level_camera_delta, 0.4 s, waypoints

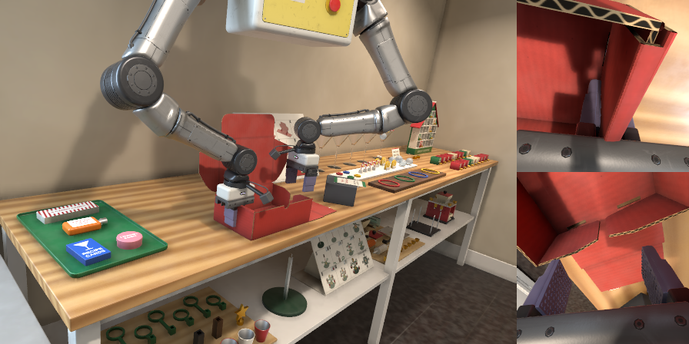R 167 320 1105, 0 100 -1, -52 1 85, 79. L -27 392 927, 0 100 0, -71 0 -70, 9. Base. Camera 1281, 3 26 97, 99 -11 0

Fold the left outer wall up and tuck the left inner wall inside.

R530520530499551500446 L470500475500500500491 B500500500
